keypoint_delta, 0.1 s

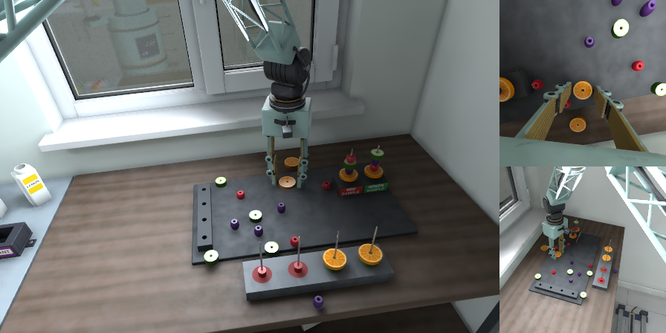R 68 621 742, 0 100 0, -97 0 23, 60. Base. Camera 659, -4 61 79, 100 7 0

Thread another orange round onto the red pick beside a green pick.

R500500500480500505520500495 B500500500
